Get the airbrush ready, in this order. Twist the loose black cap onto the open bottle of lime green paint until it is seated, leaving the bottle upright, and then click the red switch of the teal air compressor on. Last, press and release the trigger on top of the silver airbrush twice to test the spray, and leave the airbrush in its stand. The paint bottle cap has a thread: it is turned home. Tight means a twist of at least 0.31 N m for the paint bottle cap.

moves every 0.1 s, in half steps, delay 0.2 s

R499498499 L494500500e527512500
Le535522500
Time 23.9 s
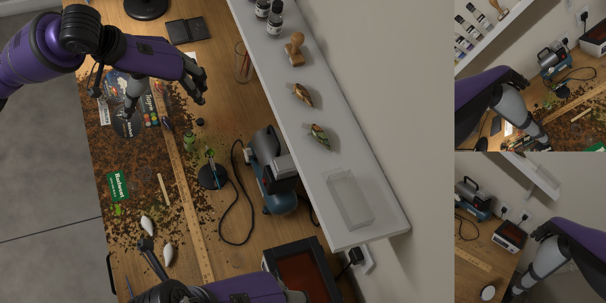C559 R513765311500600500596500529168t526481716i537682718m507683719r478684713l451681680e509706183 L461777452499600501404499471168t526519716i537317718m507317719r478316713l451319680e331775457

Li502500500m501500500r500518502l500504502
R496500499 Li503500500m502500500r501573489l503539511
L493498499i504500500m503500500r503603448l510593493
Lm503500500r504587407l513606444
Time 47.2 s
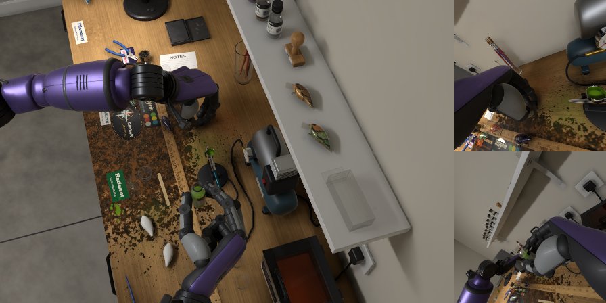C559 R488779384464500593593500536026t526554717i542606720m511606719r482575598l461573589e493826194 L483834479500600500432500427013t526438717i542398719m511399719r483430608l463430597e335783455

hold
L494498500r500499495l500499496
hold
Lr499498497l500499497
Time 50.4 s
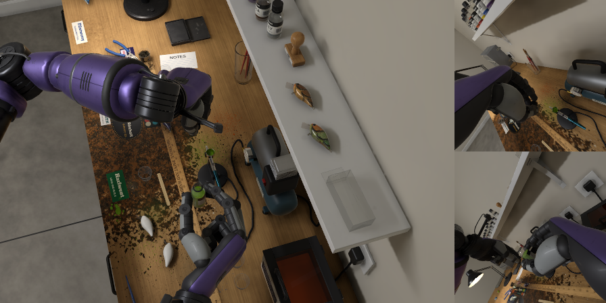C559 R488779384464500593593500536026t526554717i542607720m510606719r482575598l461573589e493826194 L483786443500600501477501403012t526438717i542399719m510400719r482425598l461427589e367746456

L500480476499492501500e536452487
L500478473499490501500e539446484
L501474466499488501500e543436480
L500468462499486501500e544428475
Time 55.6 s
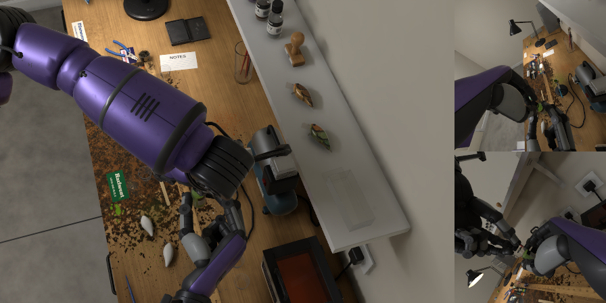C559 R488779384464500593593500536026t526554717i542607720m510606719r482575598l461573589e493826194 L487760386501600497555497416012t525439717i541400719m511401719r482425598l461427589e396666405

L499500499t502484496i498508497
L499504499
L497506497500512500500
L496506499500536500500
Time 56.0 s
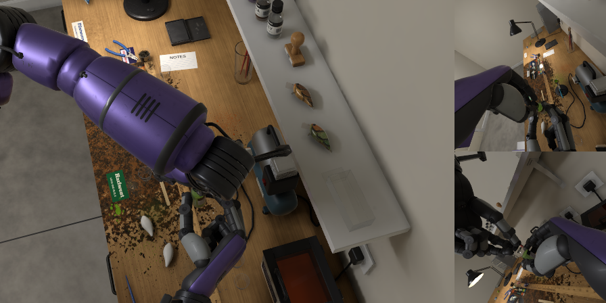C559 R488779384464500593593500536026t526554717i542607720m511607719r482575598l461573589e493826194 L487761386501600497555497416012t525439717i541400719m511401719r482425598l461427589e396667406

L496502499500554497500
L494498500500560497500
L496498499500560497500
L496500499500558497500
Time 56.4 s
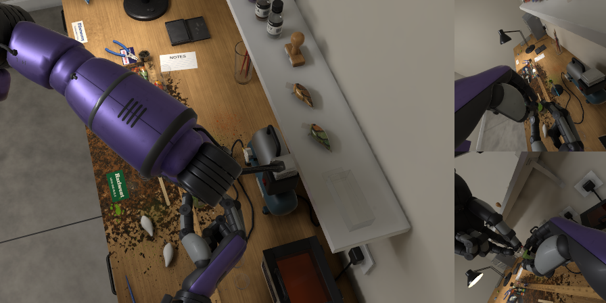C559 R488780384464500593593500536026t526554717i542606720m511607719r482575598l461573589e493827194 L487762386500600497528497404012t526439718i541400719m511401719r482425598l461427589e389669412

L496502499501558496500
L496500499500558494500
L496500499498558496500
L496500499498560496500
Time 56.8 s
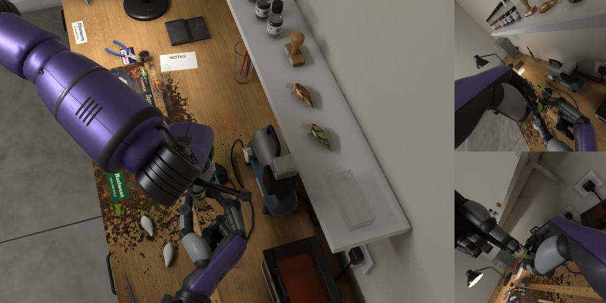C559 R488779384464500593593500536026t526554717i542606720m511607719r482575598l461573589e493826194 L487762386499600498483498402013t526439718i541400719m511401719r482425598l461427589e378675423

L494500500498560496500
Rt506530490i497484495m499488495 L494500500498558496500
L496500502497558494500
L497502500497558494500
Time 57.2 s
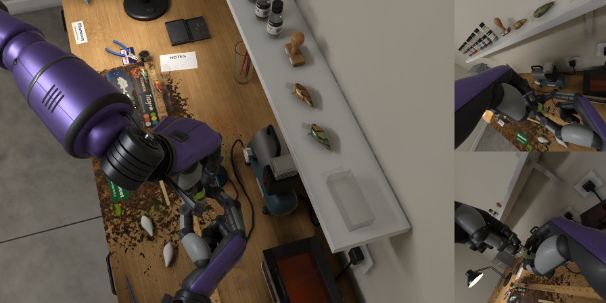C559 R488779384464500593593500536026t526554717i542606720m511607719r482575598l461573589e493826194 L486761386499600498441498420012t526439718i541400719m511401719r482425598l461427589e366686436

L494502500497558494500
L494500500497558494500
L496500502496560496500
L497502500496560496500
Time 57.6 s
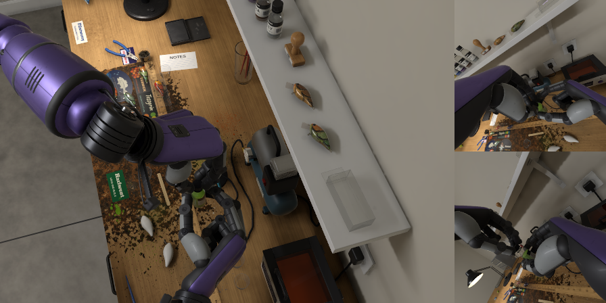C559 R488779384464500593593500536026t526554717i542606720m510607719r482575598l461573589e493827194 L486762386499600499411498454012t526439718i541400719m511401719r482425598l461427589e355701446

L497502500494558495500
L496502502494558495500
L496500502497558494500
L497502500497558494500
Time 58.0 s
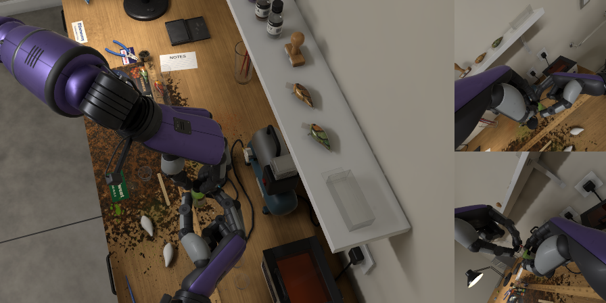C559 R488779384464500593593500536026t526554717i542606720m510607719r482575598l461573589e493827194 L486762386499600499400499498012t526439718i541400719m511401719r482425598l461427589e349714452

L497502500496558496500
L499502501494558497500
L499502501496556499500
L497502500496556499500
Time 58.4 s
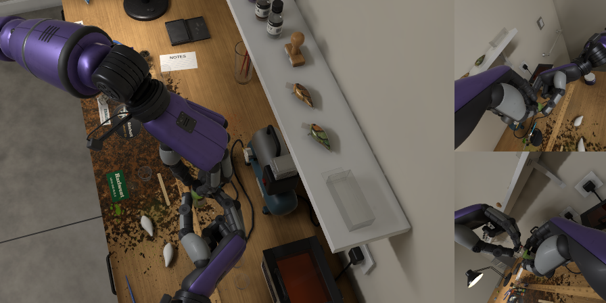C559 R488779384464500593593500536026t526554717i542606720m510607719r482575598l461573589e493827194 L486762386500600499412501548012t526439718i541400719m511401719r482425598l461427589e351721454

L499502499496558499500
L499502499499558499500
L499502499500558500500
L500502497499558501500
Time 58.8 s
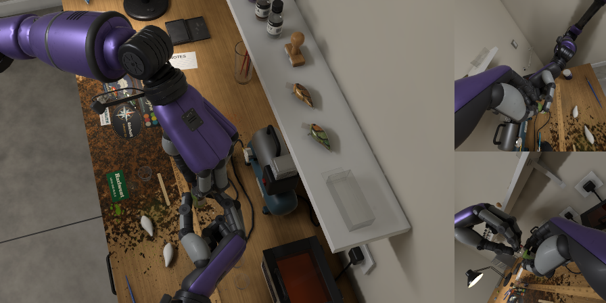C559 R488779384464500593593500536026t526554717i542606720m510607719r482575598l461573589e493827194 L486762386501600498437503578012t526439718i541400719m511401719r482425598l461427589e359724454

L500502497499558501500t501483495m500507498
L499504499500558503500
L499504499500554503500
L500502497500534503500
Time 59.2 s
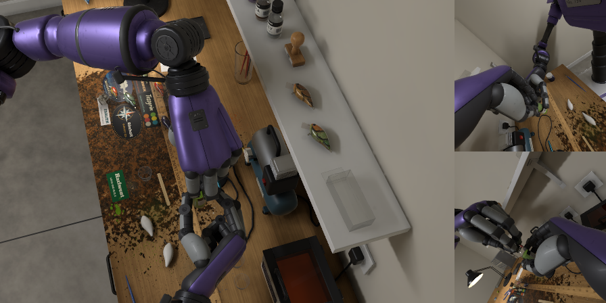C559 R488779384464500593593500536026t526554717i542606720m510607719r482575598l461573589e493827194 L486762386502600497477504597013t526439718i541400719m511400719r482425598l461427589e374724451

L498502496502512504500
hold
hold
L497498497500500500500
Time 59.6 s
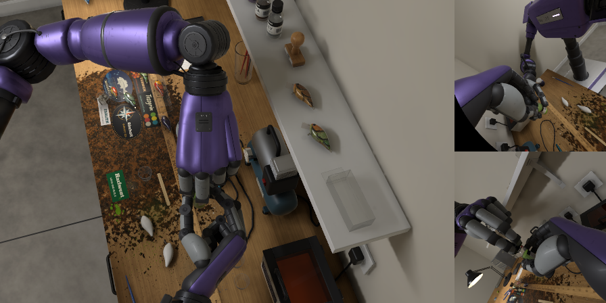C559 R488779384464500593593500536026t526554717i542606720m510607719r482575598l461573589e493827194 L487762386501600496499504600013t526439718i541400719m511400719r482425598l461427589e380724449

hold
L496500499
hold
hold
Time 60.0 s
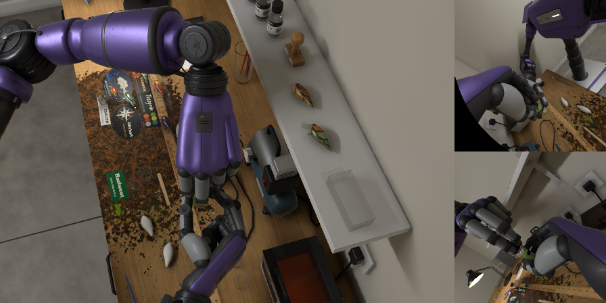C559 R488779384464500593593500536026t526554717i542606720m510607719r482575598l461573589e493827194 L487762386501600496499504600013t526439718i541400719m511400719r482425598l461427589e380724449

Lt501484496i499507498
Lt501492498i499503499m500503498
Lt500501500i499500500m500499500
Rt507530490 Lt500502500i500499500m500498500
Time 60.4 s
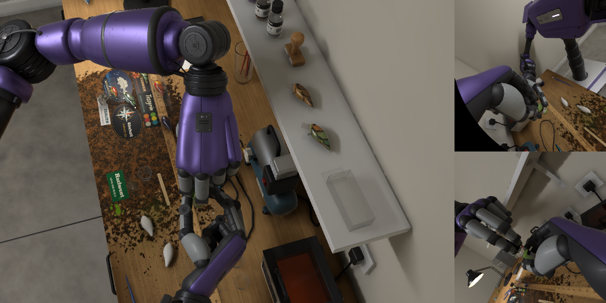C559 R488779384464500593593500536026t526554717i542606720m510607719r482575598l461573589e493827194 L487762386501600496499504600013t526439718i542399719m511400719r482425598l461427589e380724449

Lt500503500i500497500m500497500r501500500l499500500
hold
Li500498500
L499500499501482501500i500501500
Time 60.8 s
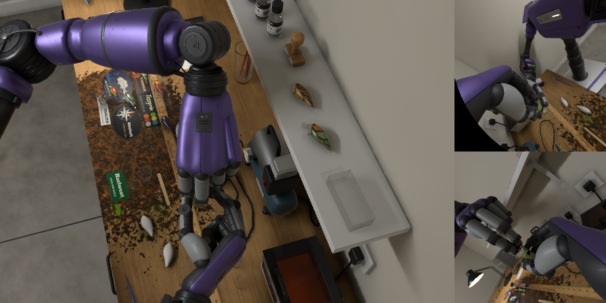C559 R488779384464500593593500536026t527554717i542607720m510607719r482575598l461573589e493827194 L486762386501600496499504600019t525442718i541397719m511398719r483425598l460427589e380724449

Ri497483494 L497502500501454501500
L494500500500434500500e444506517
L492498500499424499500r499500500l501500500
L494496497497424497500t500499500
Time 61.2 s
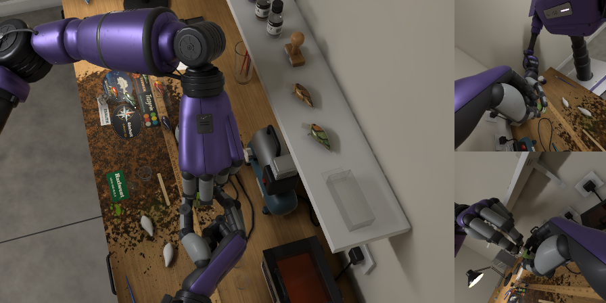C559 R488779384464500593593500536026t528554717i542607720m510607719r482575598l461573589e493826194 L487763386499600498476501597019t525443718i541397719m511397719r484425598l460427589e372724452

L497496497497428497500e442502510
L496498499497432497500
L494496497498436496500
L494498497500438497500
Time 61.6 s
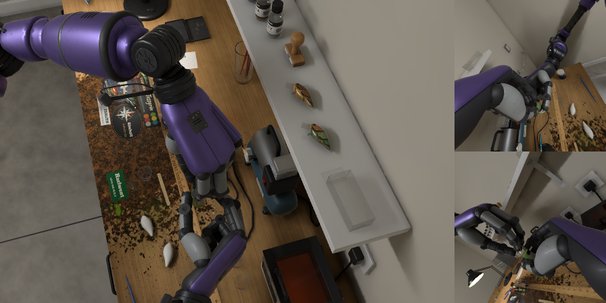C559 R488779385464500593593500536026t528554717i542607720m510606719r482575598l461573589e493826194 L487764386498600497428501569019t526442718i541397719m511396719r483425598l460427589e356725455

L496496496501438499500
L496498496500438500500e507474493
Rt504530490 L496498496501438501500
L497496497503438500500m500501500
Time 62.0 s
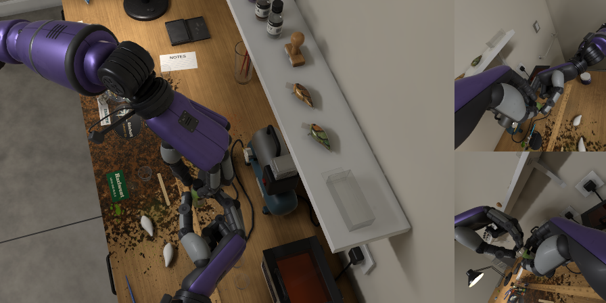C559 R488779385464500593593500536026t528554717i542607720m510606719r482575598l461573589e493826194 L486764386500600496404501526019t526442718i541397719m511396719r483425598l460427589e349723455

L498496496504438501500
L498496496503442503500r501500500e557442476
L498496496503450503500
L497496497503472503500
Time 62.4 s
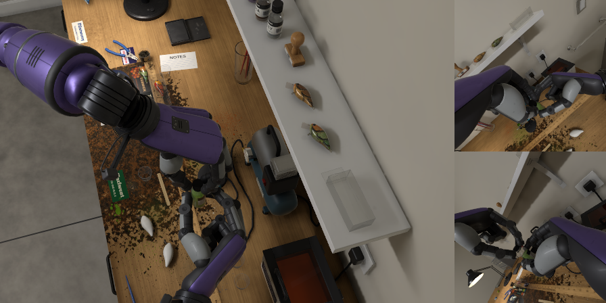C559 R488779385464500593593500536026t527554717i542607720m510607719r482575598l461573589e493827194 L486764386502600495402501478019t526442718i541397719m511396720r483425598l460427589e353715452

L496498499504492504500
hold
Lt501495500i500503501m500505500r499504517l502505515
Lt501494500i500499501
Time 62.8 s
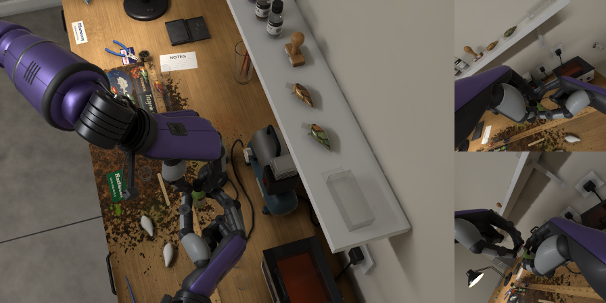C559 R487779384464500593593500536026t527554717i542607720m510607719r482575598l461573589e493827194 L486764386501600497408500460018t526442718i541397719m511397720r484425598l460427589e356711450

Lt500498500i500499500m500501500r499503514l502503512
Lt501489497i499505498m500505497r499500502l501500501
Lt502481493i498511496m500509494r500500495l501499495
Lt502479493i498511496m499511495l502499495
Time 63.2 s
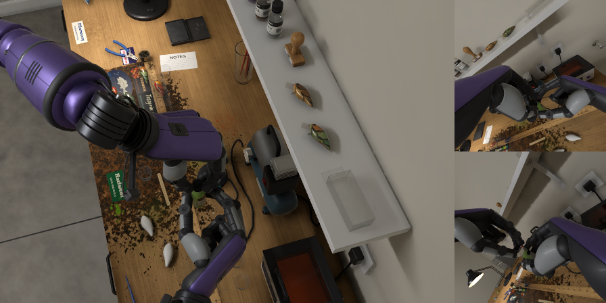C559 R488779384464500593593500536026t527554717i542607720m510607719r482575598l461573589e493827194 L486764386501600497408499461016t526440718i541397720m511398720r483430615l462432604e356711450

Lt502479493i498511496m499511495r500500495l502499496
Lr500499495l501499496
Lr500499495l500499496
Lt502478493i498511497r500499495l500499496
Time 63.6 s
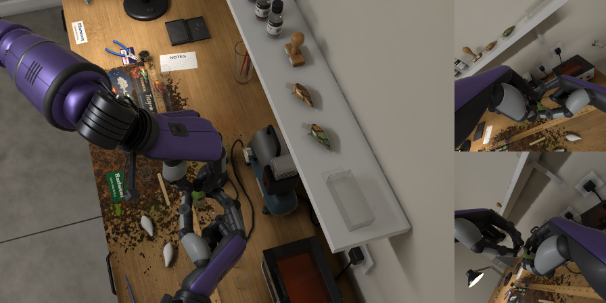C559 R488779384464500593593500536026t527554717i542607720m510607719r482575598l461573589e493826194 L486764386501600497408499461012t526438717i541399719m511400719r483429608l464430597e356711450

Lr499499495l500499496
Lt502477493m500511496r499499495l500499496
Li498512496r499499496l500499496
L497496497t503476492m499512495r500498497l500499497
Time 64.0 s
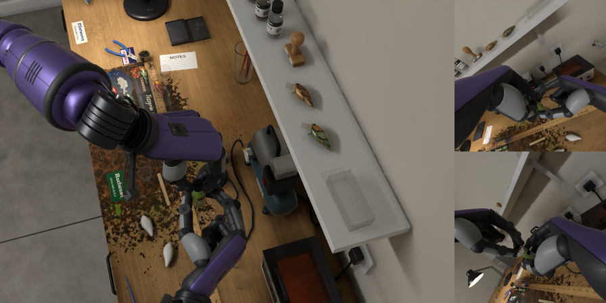C559 R488779384464500593593500536026t527554717i542607720m510607719r482575598l461573589e493827194 L486764386501600497408499461012t526438717i541399719m511400719r483428602l462429592e356711450

Ll500498498
Li497513496r500497498
hold
Lt502475492r499498499
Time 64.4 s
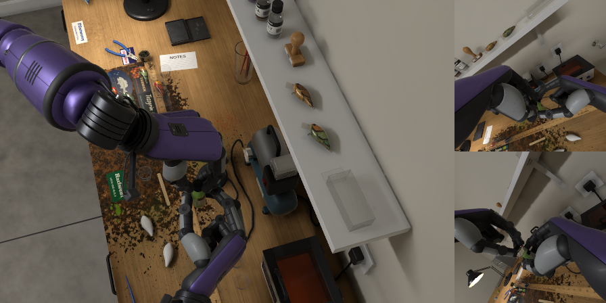C559 R488779384464500593593500536026t527554717i542607720m510607719r482575598l461573589e493827194 L486764386501600497408500461012t526438717i542399719m510400719r483427599l462427589e357711450

Li498513495
L497496497500516500500t503474491i498514495m500513494
L497496497499542499500t503473491
L496498502499560499500t503471490i497515495m500514494
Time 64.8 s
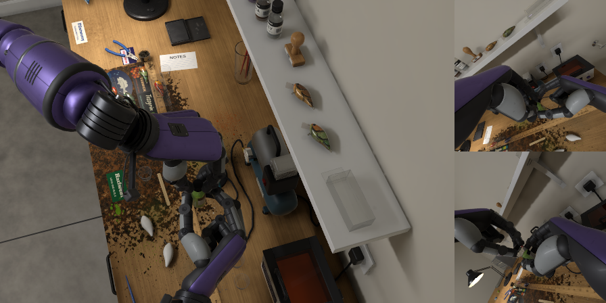C559 R488779384464500593593500536026t527554717i542607720m510607719r482575598l461573589e493827194 L486764386501600497407500462012t526438717i542399719m510400719r482425598l461426589e356712450

L496498504497566497500e485546516
L497496503496564496500i496515494m499513494
Rt504530491m500488495 L497496500497562494500
L497496500497562494500e517522505
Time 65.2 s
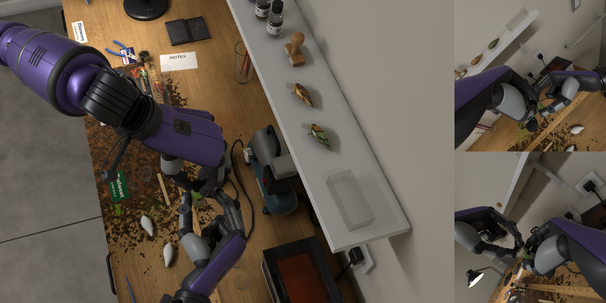C559 R488779384464500593593500536026t527554717i542606719m510607719r482575598l461573589e493827194 L486764386499600498400499507011t526437717i542399720m511400719r482425598l461426589e351721454

L497498503496562496500
L499496501496562499500
L497496500497564497500
L499496499499566499500t497472490i497517494m500511495e573496491
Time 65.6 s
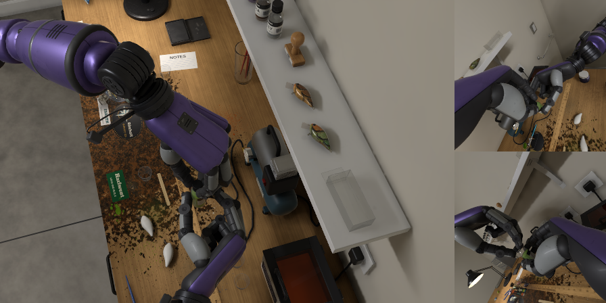C559 R488779384464500593593500536026t527554717i542606719m511606719r482575598l461573589e493827194 L486764386501600498415501553010t529437717i542398719m510402719r482425598l461426589e353725455

L499498499499566499500
L500496500499566501500
L500498500499566501500t494473490m500509496
L499498499501560501500t492473489m500508496e602490474
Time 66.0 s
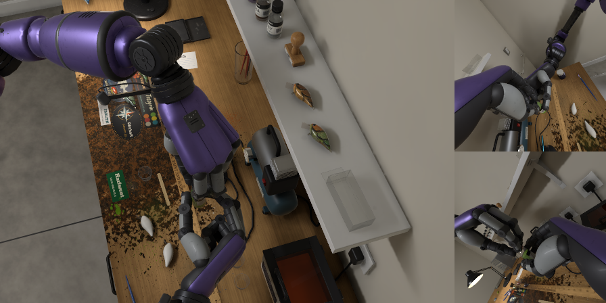C559 R488779384465500594594500535025t527553717i542605719m511606718r482575598l461573589e493827195 L486763386502600497451503587009t532436717i542398720m510404718r482425598l461426589e364726454

L497498497501534501500
L497496497502510504500t489473490i496519493m500506497
hold
L497496500
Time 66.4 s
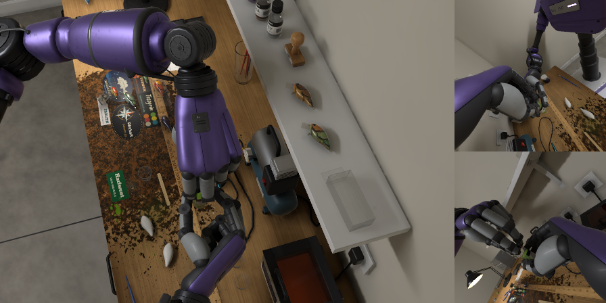C559 R488779384465500594594499535025t527553717i542604719m511606718r482575598l461573589e493827194 L487764386501600496483504598008t534435717i543397720m510405717r482425598l461426589e374725451

Lt488474490m501506497
hold
hold
Lt488474490
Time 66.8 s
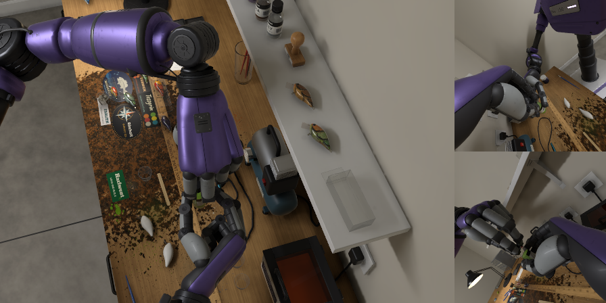C559 R488779384465500593593500535025t527553717i542604719m511606718r482575598l461573589e493827195 L487764386500600496482504598008t532435717i543397720m510405718r482425598l461426589e374725451

hold
L496496499501508499500
Rt504532490i497487496m499490497 L496496499501530499500
L497496497501544499500t488474490m500505498
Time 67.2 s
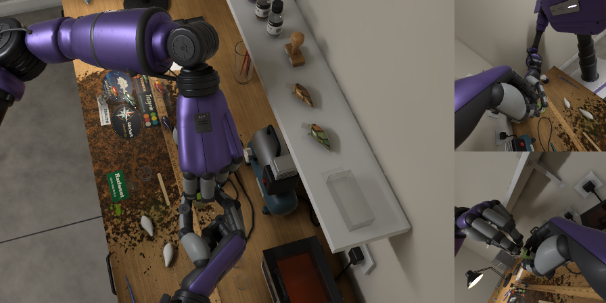C559 R488779384465500594594499535025t527553717i542604719m511606718r482575598l461573589e493827195 L487764386500600497482503598009t531435717i543397720m510404718r482425598l461426589e375725451

L500500497501532501500e572490474
Lt496476491i495522492
Ri498484495m500487495 L494496500t504477492i495522492m500505498
Rt503515495i498483495m500494497 Lt515479493i496517494m500506497
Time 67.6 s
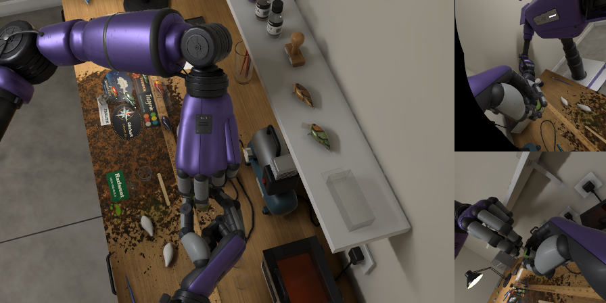C559 R488780385465500593593500535013t526563715i541604719m510602718r482575598l461573589e493827195 L487764386501600496505504600002t515430714i543397720m510407716r482425598l461426589e382723449

Rt502509498i498486496 Lm500506498
Rt501508498i499492498m500496499 Lt511483494i499503499
Rt501510497i499492498m500496499 Lt508490497i500499501m500507497
Rt502511496i499491497m500495499 Lt508495499i500497502m500505498
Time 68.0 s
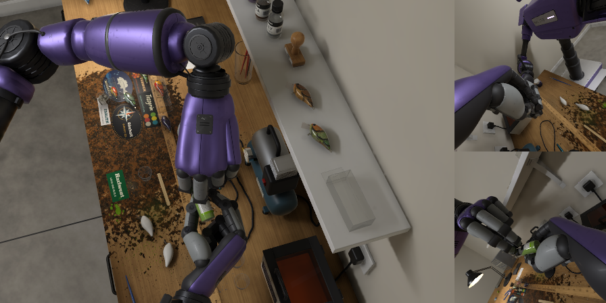C559 R488780384464500593593500536000t528577711i540594717m510594714r482575598l461573589e493827194 L487763386501600497505503600000t520424713i540412715m511405717r482425598l461426589e382723448

Ri498490497m499495499 Lt506508504i502489504m500500502r500505518l502505516
Rt502512496m499494498 L497500497t505506504m500502502
Ri498489497 L497496497
Rt502513496 L498494496t501500502m500502501
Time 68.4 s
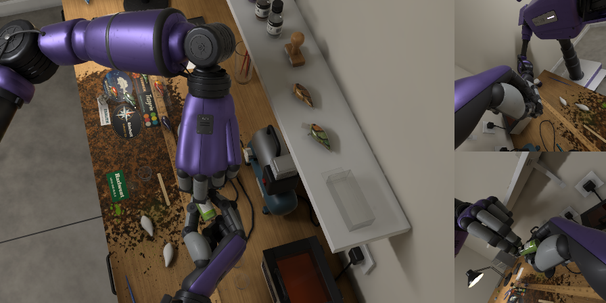C559 R488779384464500593593500536000t527577712i541594718m510592715r482575598l461573589e493827194 L487763386501600497505503600000t525428715i540406718m511406718r483429607l463430597e382723448

Rt499490505i501505501m501503504r500495518l502495515 L498494496t501500500m499500500
Rt499491505 Lt501488496i499506498m499506497r500499497l500500497
Rt499493504m501501503 Lt502477491i498512496m499511494r500500495l501500495
Rt500497501i500501500m500501500 Lt503474490i497514495m499513494r500500495
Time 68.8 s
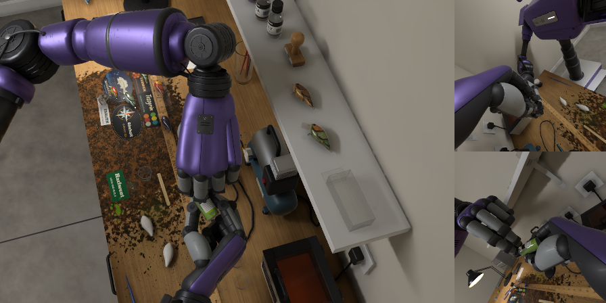C559 R488779384464500593593500536000t527574715i541595718m510593717r482571607l462569597e493827194 L487762386500600497505503600000t526429717i541401719m510408719r482430616l463431605e383723448

R497498497t502508497i499496499m500497498r500501497l501501498 Lt502484494i499507498m500509496r500500495l502499496
Rt502511496i499494498m500496497r500500495l501501495 Lt501492497i499503499m500505498r500499495l501499496
R499498499r500500495l502501495 Lt500497499i500500501m500503499r500499495l501499496
Rm500498499r500500495l501501496 Lt499500500i500498501m500501500r500499495l500499496
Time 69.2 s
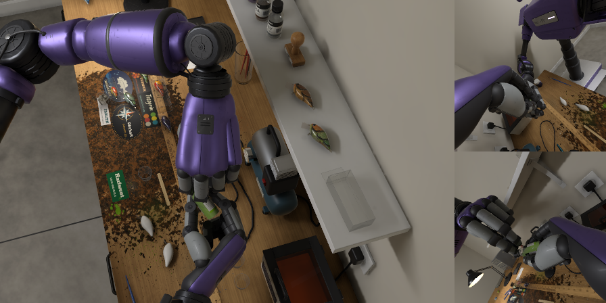C559 R488779384464500593593500536000t526571716i541597719m511592718r482571614l463568603e493827194 L487762386500600497505503600000t527424715i541407718m511410718r483430609l464431599e383723448

Rr500501495l501501496 Lt500499500r500499496l500499496
Rr500501495l501501496 Lt500499500r499498498l500499498
Rr500501495l500501496 Lt500499500r499498501l500500501
R496496499497500497500r500501495l500501496 L496498499499500499500r500499502l500501503
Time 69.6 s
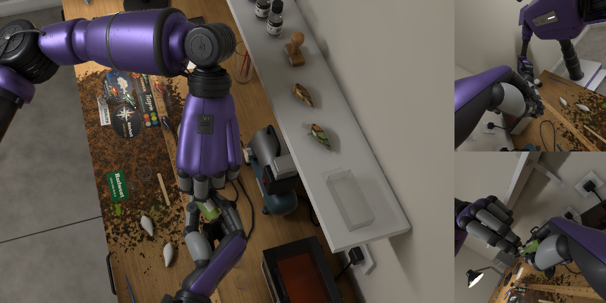C559 R488779384464500593593500536000t526574715i541595718m511592717r483571607l463570596e493827194 L487762386500600497505503600000t527426716i541405719m511410719r483429604l463429594e383723448

R497494497493500496500r500501495l500501496 L496498502493500496500r500500502
R498492496490500496500t501507498i499497499m499497499r500501496l500501496 L495498506488500495500
R498492496486500495500t502510497i499495499m499496499r499502497l500502497 L495498509486500495500r500500501l501500501
R498492496481500494500t502512496i499494498m499494498r499502498 L495498509481500494500r500500501
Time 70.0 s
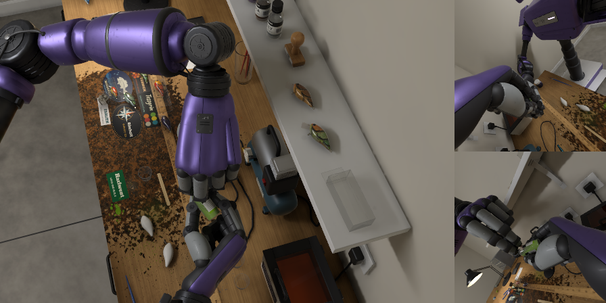C559 R488779384464504593593500536000t526574715i541594718m511592717r483572601l462571591e496823194 L487762386502600493505507600000t527426717i541405719m511410719r483428606l462430596e381725449

R498488493478498491500t502515495i499493498m500493497r499502498e553408492 L493500507480500492500r500500502l501500501
R498488493477498490500t503517493i498492497m500492496r500503498e553400492 L491500510480500492500t499498499i500501500m500502499l501500501
R498488496478498491500t503520492i498491496m500491495e547402496 L493500510480500492500l501500501
R498488496478498491500 L493500510480500492500r500501501l501500501
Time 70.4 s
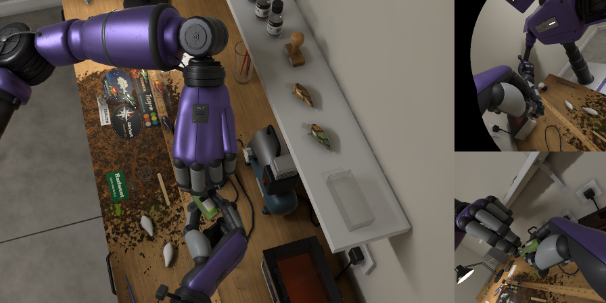C559 R488778383465517592594500535000t527576715i541593718m510591717r482573599l462573589e505807193 L486762387507598481506519598000t527426717i541405719m511410719r483428607l462430597e375731452

R498490496481498491500t503520492i498490496m499490495 L495500509481500494500r500501501
R498490496483498492500 L495500506486500495500l500501501
R497492497487498494500 L494500503490500496500
R499492499491498495500t500495503i501506502m500501502r500495518l502495515 L496500502493500499500r500500501
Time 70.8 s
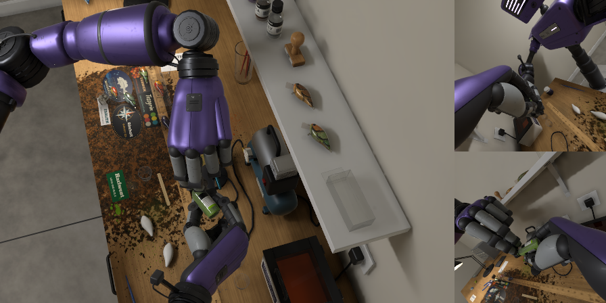C559 R489777382467533588594500535000t527577714i541593717m511591717r483575598l462573589e511792195 L486762388513593466507533594000t527426716i541405719m511410719r483429609l463430598e371736454

hold
Rt500496503
Rt500503499i499497500m500498499r500500502l500500502 L499498499500500500500r500499499l501499499
Rt502517494i498490497m499492496r500501495l500501497 L497496497r499499497l501499498
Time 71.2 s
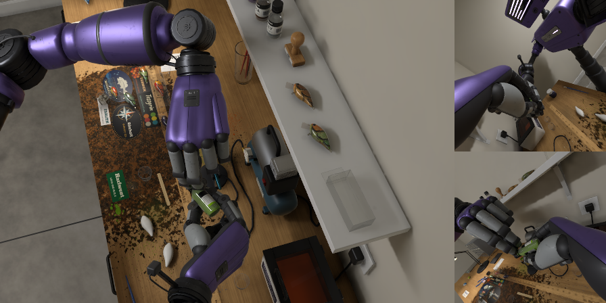C559 R489777381467537587593500536000t527572717i541598719m511592719r483570614l463568603e512787195 L486762389514592463507536593000t527426716i541405719m511410719r483429610l462431599e370738455

Rt503527489i497485495m499487494r500500495l501501495
R496498499497500500500t503526490i498487495m499487494r500500495
R497498497496500499500t503524490r500501495l501501496 Lt500497499m500503499r500499498l501499498
R497496497494500497500r500501495l501501496 Lt500496499i500501499r500499497
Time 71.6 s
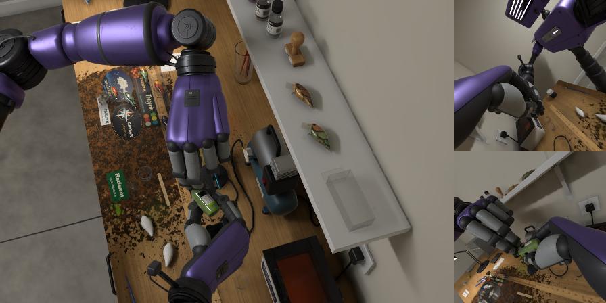C559 R489777381467537587593500536000t527576716i540593718m510590718r483571611l463569600e512787195 L486762389514592463507536593000t527426716i541405719m511410719r482428607l463430597e370738455

R496496499493500496500r500501495l501501496 L499496499t500495498i500502499r500499496l500499497
R497496500490500496500r499501495l500501496e507462504 L499494499t500494498m499503498r500499497
R497498500487500494500r499501495l500501496 Lt500493498i499502499m499504498
R497494497487500494500r499501495l500501496 L496494499t500493498i499503499l501500500
